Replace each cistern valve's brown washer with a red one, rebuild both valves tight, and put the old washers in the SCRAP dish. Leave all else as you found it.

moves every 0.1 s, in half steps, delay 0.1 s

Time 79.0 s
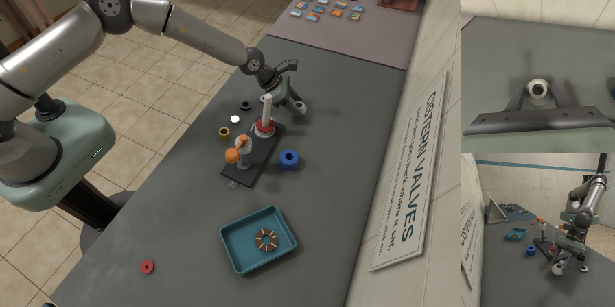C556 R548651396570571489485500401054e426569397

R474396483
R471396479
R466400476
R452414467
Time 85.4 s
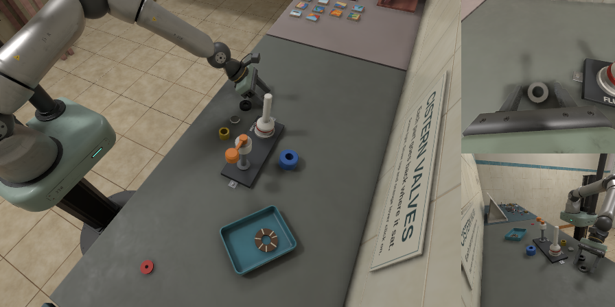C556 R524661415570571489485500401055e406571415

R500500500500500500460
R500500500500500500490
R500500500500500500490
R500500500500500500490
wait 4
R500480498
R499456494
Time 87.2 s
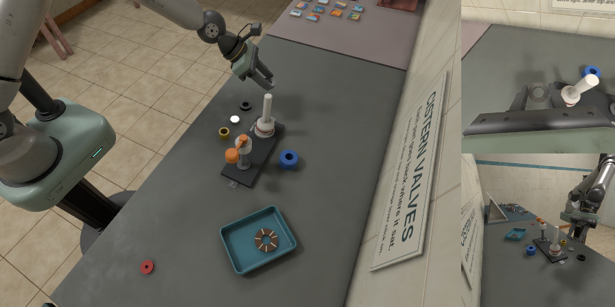C556 R522625397570571489485500401042e400539399

R492440422
R491464420
R495494436
R496518462
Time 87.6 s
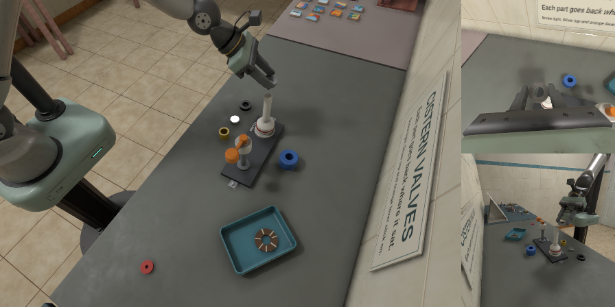C556 R520614382570570489485500401042e399530389

R499518484
R499508496
hold
hold
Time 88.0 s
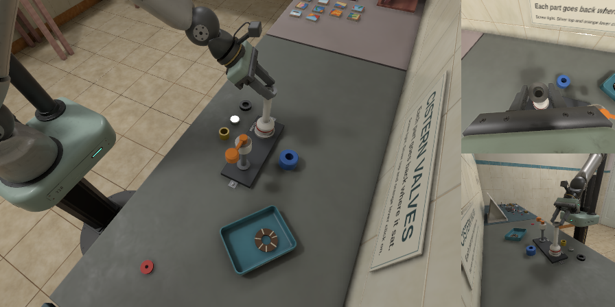C556 R520616377570571489485500401042e401529386

hold
R500508500
R500518500
R500522500
R500524500
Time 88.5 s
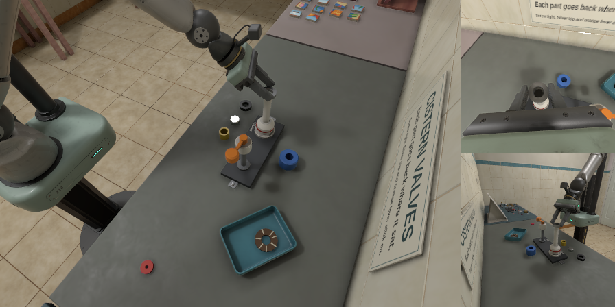C556 R520618377570571489485500401042e402529386

R500536500
R500550500
R500560500
R498562500
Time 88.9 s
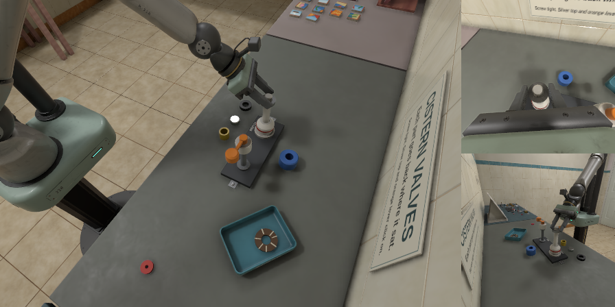C556 R520628377570571489485500401042e407534387

R498562500
R500558500
R500546500
R500528500
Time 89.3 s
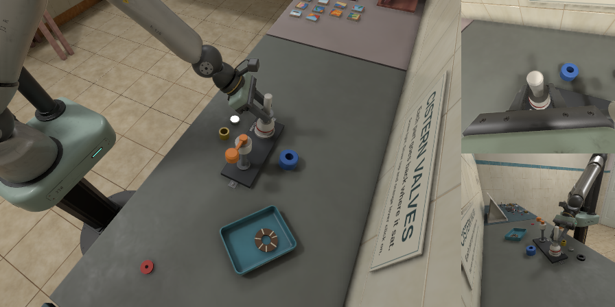C556 R520641377570571489485500401042e412540389

R500514500
hold
hold
hold
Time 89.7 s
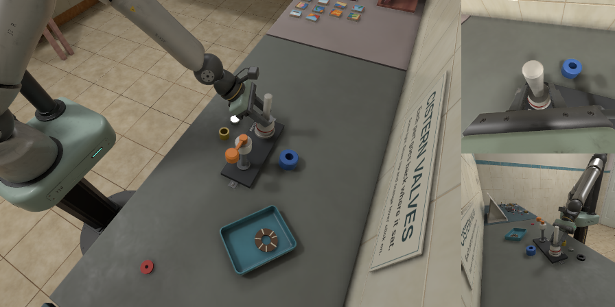C556 R520644377570570489485500401042e413541389

hold
hold
R500500500500500500519
hold
hold
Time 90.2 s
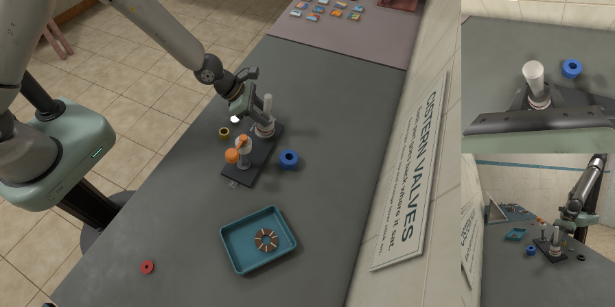C556 R520644377570571489485500401059e413541389

hold
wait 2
R480492502
R458482507
R437468509500500502500
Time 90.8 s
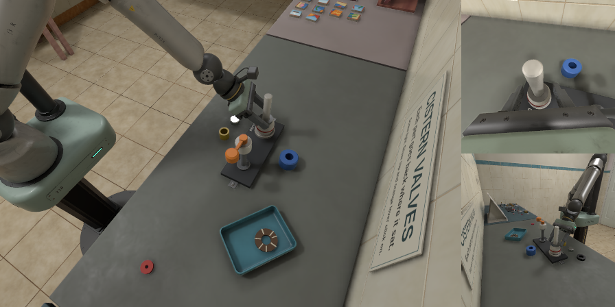C556 R517643377570571489485500401061e409538389

R430458507501500504518
R453440491501496514500
R491428475503490524500
R528430457502488530500
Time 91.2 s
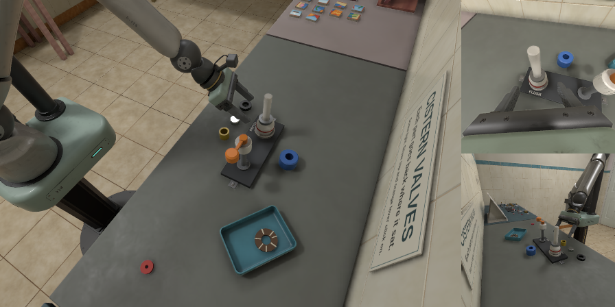C556 R506634378567574491486500401079e400529387

R547438451503488532500e538484418
R560458446503486534500
R563480442501486535500
R561512442501486535500
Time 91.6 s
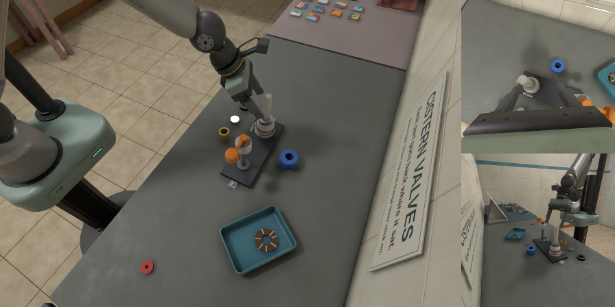C556 R516621366545589499497500400079e412527366

R560542445499488533500
R554578446496490531500
R543592460496490531500
R532582467496488529500
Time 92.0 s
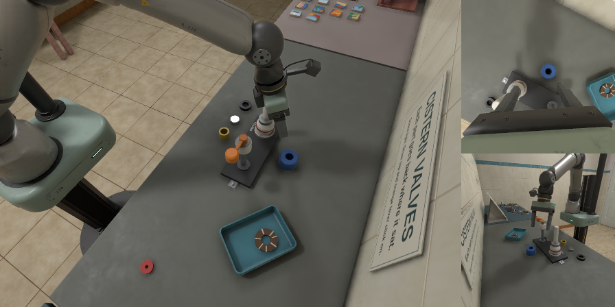C556 R527631355520598502507500400079e433546358

R530580469496488527500
R524566477498492521500
R515542485499494513500
R509522492499498506500
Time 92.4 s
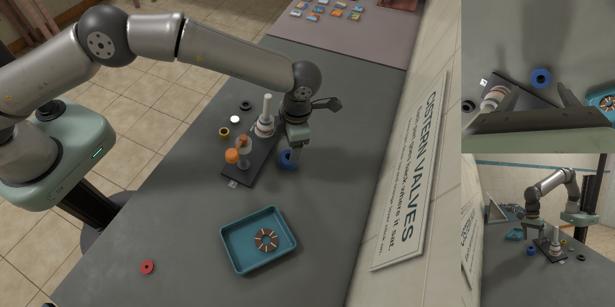C556 R533647349502600501515500401079e445567352

hold
R502500500
hold
hold
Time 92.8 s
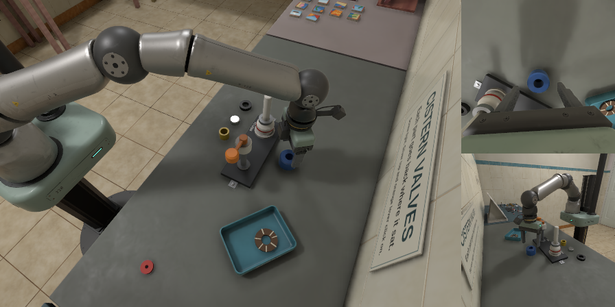C556 R534649348500600500515500401079e446570351

hold
R500520500
R500542500
R500552500
R500546500
